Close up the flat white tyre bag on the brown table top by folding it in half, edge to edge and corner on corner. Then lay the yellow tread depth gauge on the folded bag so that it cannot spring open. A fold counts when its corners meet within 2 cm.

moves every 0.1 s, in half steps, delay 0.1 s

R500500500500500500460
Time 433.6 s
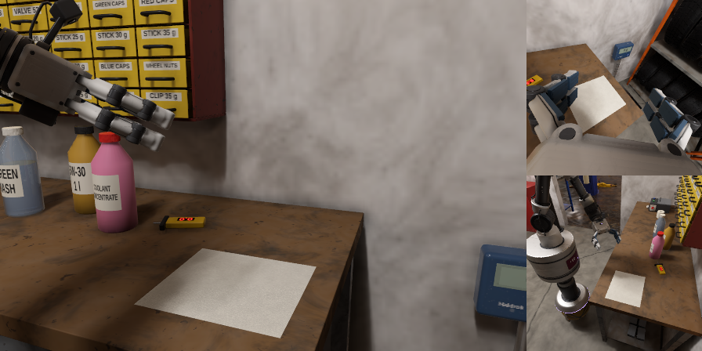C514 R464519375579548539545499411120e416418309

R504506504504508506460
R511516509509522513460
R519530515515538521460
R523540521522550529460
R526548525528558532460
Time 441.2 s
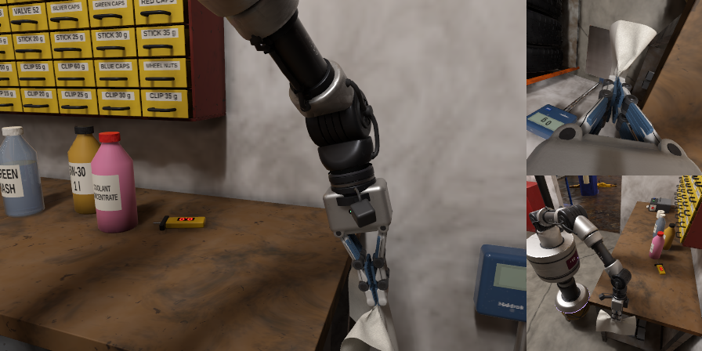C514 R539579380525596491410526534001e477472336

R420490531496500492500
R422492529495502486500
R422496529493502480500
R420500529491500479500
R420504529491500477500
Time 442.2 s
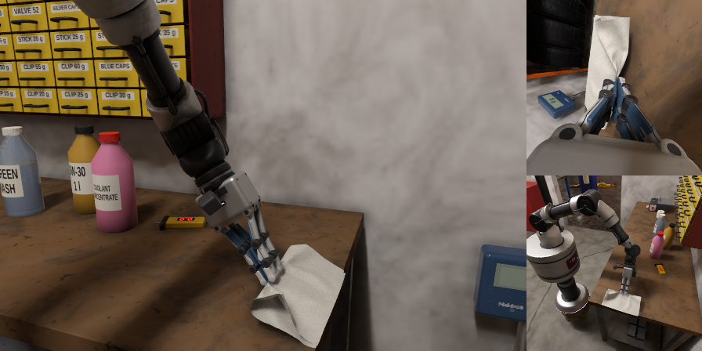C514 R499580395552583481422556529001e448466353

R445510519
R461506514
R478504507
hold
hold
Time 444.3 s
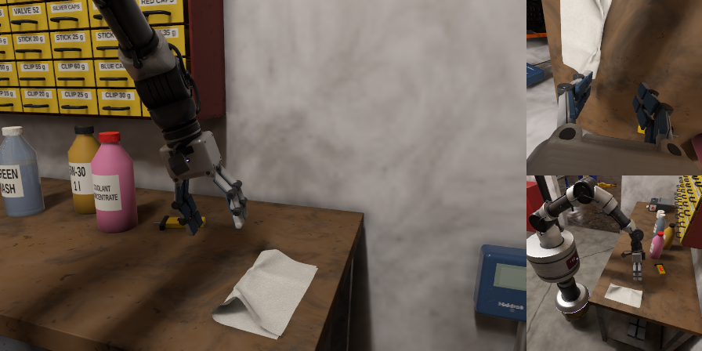C514 R476567421527595515406523526088e440455350

R453504623525474519500
R445508623519472515500
R443514620517472513500
R444520610515472513500
R446524597513474511500
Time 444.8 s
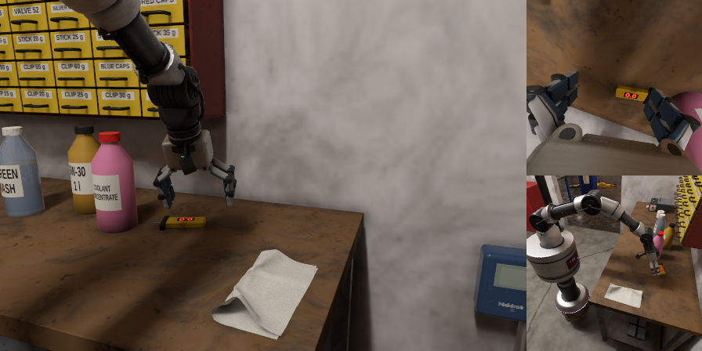C514 R464568451507593535400505507120e441469356

R447522577512480507500
R451520557510486505500
R464520534508492504500
R479520519
R490514509
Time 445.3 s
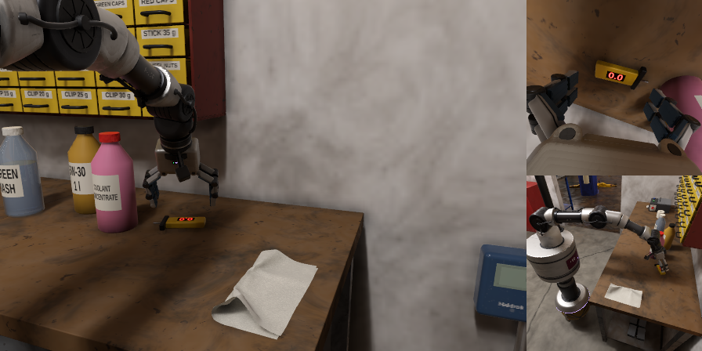C514 R453574466497591542400500494120e438490362

hold
hold
hold
R500518500500502500500
R498534502500504500500
R498542502500504500500
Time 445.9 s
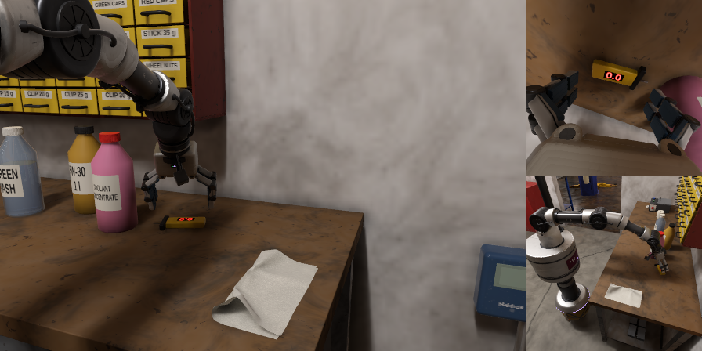C514 R452575467497590543400500494120e437492363

R498534504
R498528500
R498524500
R500514500
hold
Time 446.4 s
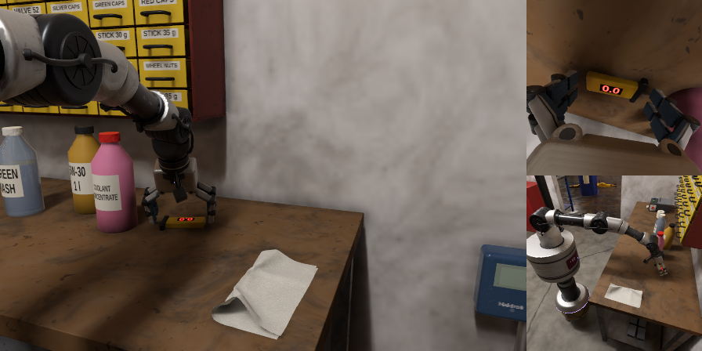C514 R452584467498590543400500496120e437500363

hold
hold
hold
R500500502500500500468
hold
hold
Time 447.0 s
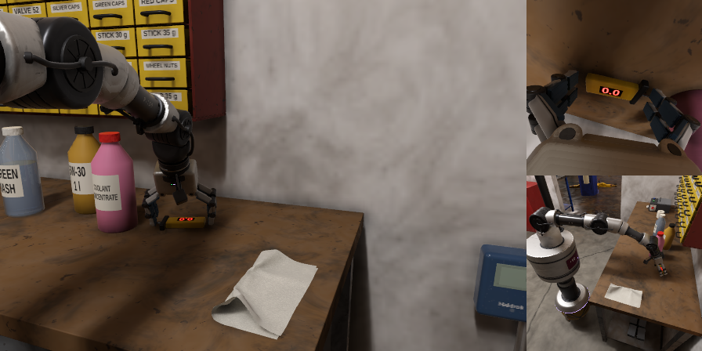C514 R452584467498590543400500496119e437500363

hold
hold
hold
hold
hold
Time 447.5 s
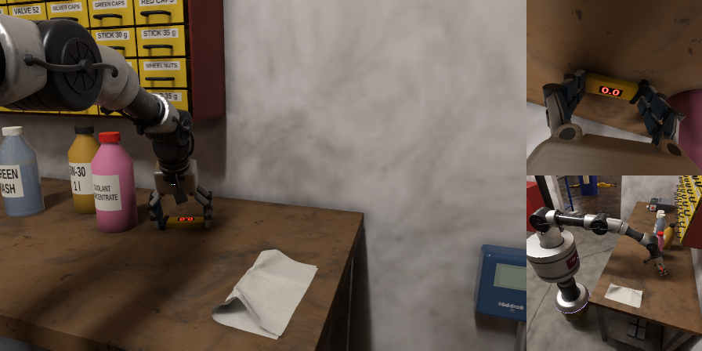C514 R452585467498590543400500496101e437501363

hold
hold
R504478498500502500500
R512456491500508502500
R533436478496522506500
R554436459493536510500
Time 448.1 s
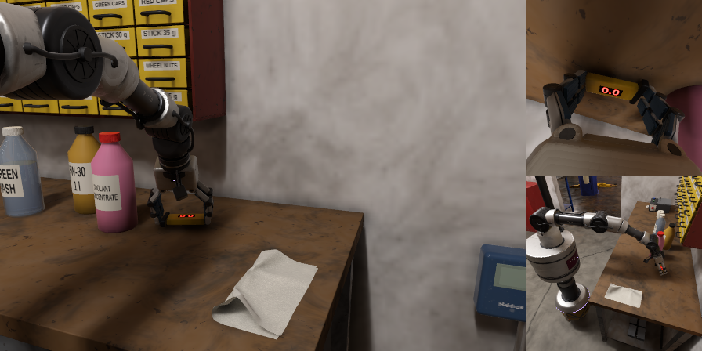C514 R453581467499590543400500498101e437495363

R563440448493546510500
R559448440493552510500
R554462437495554510500
R554476435495554510500
R556490431497556510500
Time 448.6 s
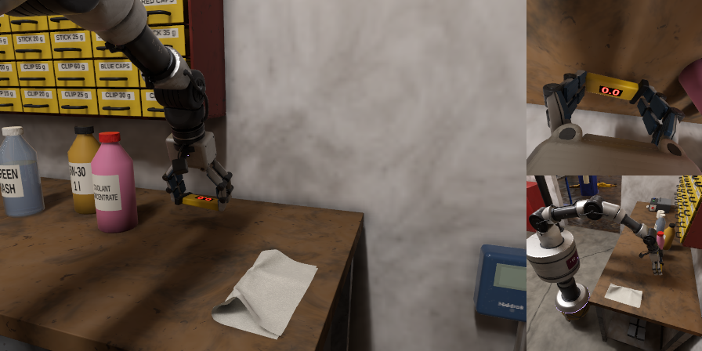C514 R466567454506592538407491536101e442474358

R556494429497556510500
R554498427498556508500
R554498429498554508500
R552502425498556506500
R553502423496556506500
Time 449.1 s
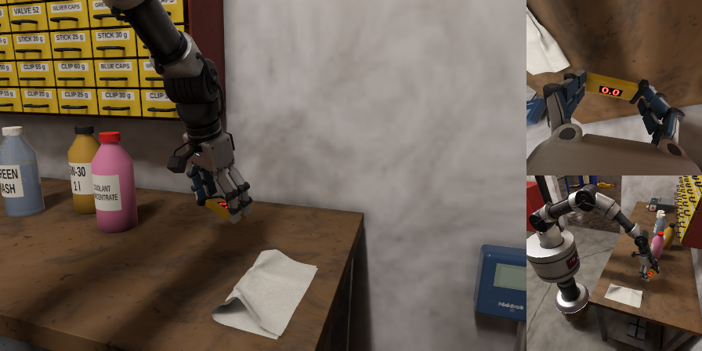C514 R480566436515594532436485575101e446461351

R551504421496556504500
R553506421494556502500
R549510421492556498500
R549514421490556497500
R545520423488554493500
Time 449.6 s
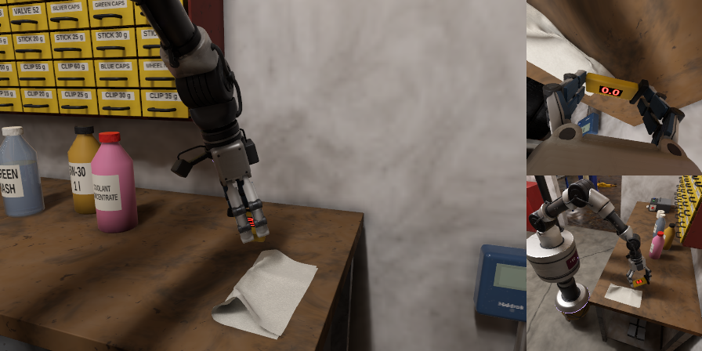C514 R493567416525595519480486597101e450455346

R542528425485552491500
R536536430485550487500
R532538438485546485500
R525536450487538485500
R520534463489528487500
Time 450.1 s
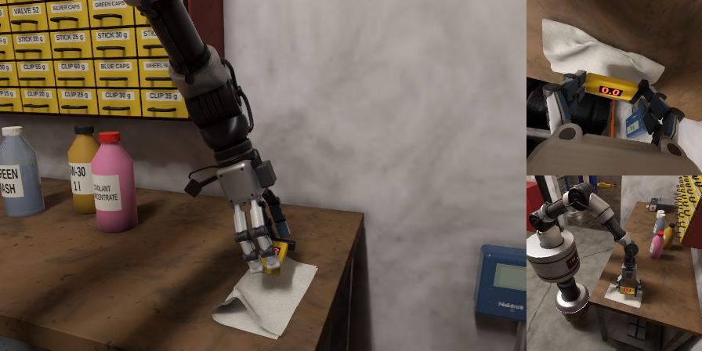C514 R503574398536593495523497597101e453459347

R511534477494518492500
R503534490496508496500
R500530498
R498526500
R500516500
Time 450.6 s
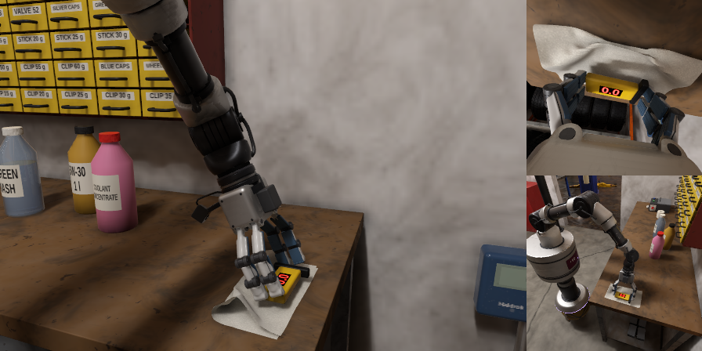C514 R506582392540590484537500593101e455467350

hold
R500500500
hold
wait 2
R500500500500500500519
hold
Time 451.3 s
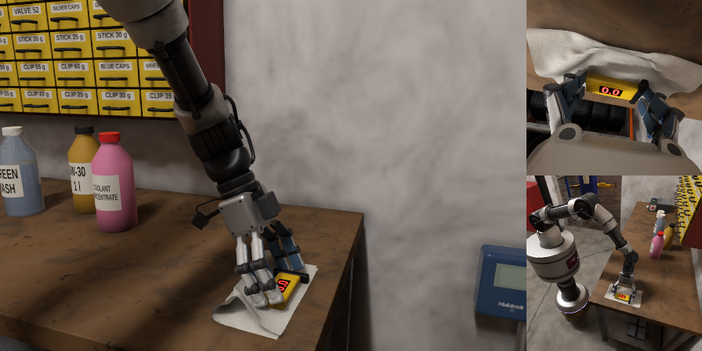C514 R506584393540590484537500593101e455468351

hold
hold
hold
hold
R500498500
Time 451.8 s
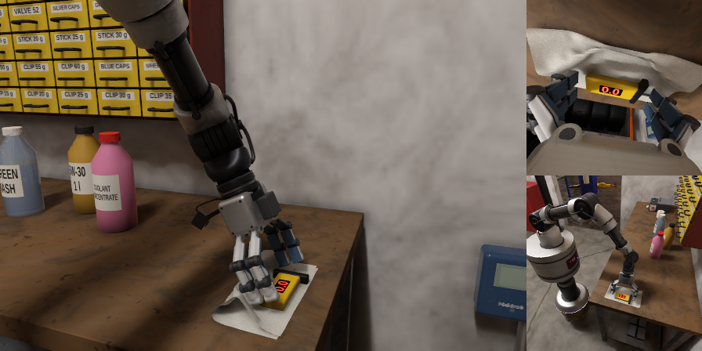C514 R506584393540590484537500593120e455468351

R500492500
R498484500
R496472502
R492460502
R490444501500500502500
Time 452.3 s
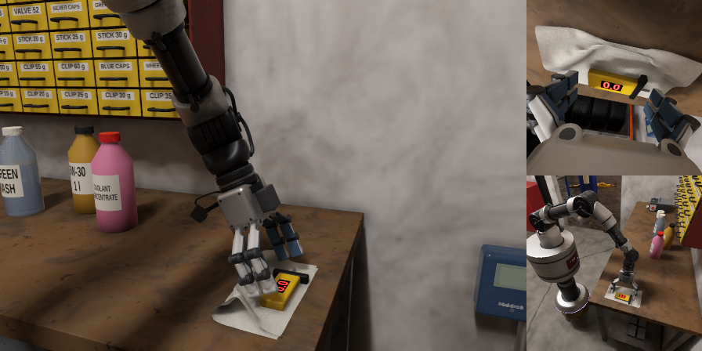C514 R505580393540590484537500593120e454466350

R484434495502500504500
R477426487502498506500
R469426480502498506500
R465432476500498506500
R464442474500500506500
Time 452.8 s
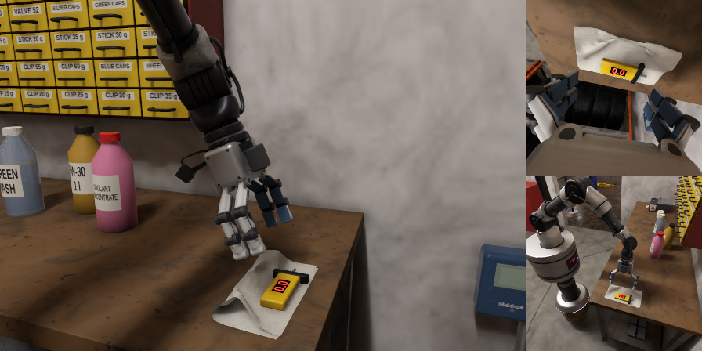C514 R500563390537592487535499593120e450452343

R470452476
R475462479500500504500
R481472485
R485480491500500504500
R494490494500500502500
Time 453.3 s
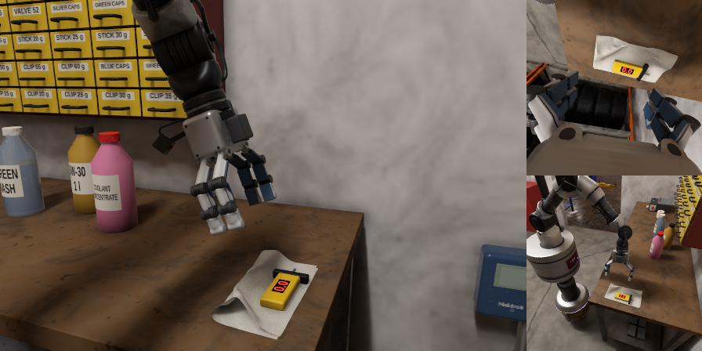C514 R493553385534593488535500594120e445440336

R498496498
hold
hold
hold
hold
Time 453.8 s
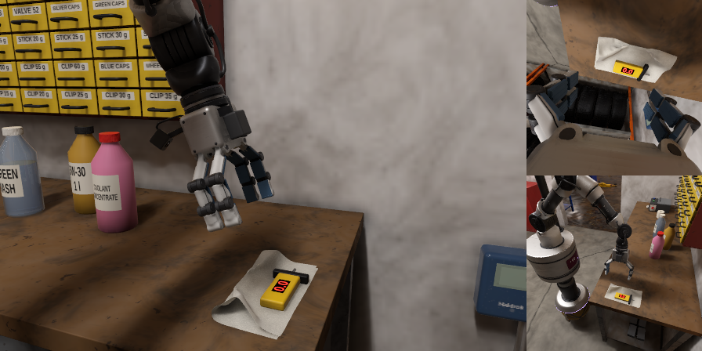C514 R492552385534593488535500594120e445439335

hold
hold
hold
hold
hold
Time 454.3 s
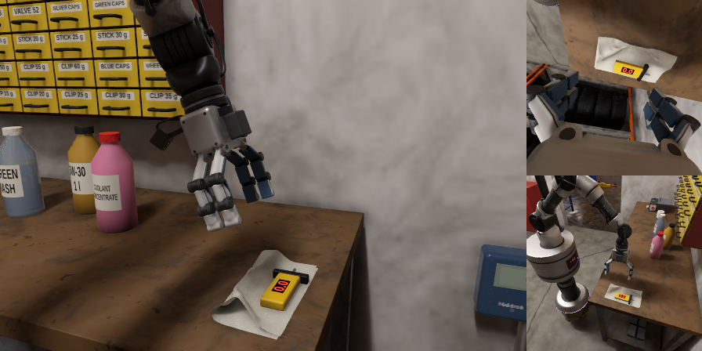C514 R492552385534593488535500594120e445439335

done
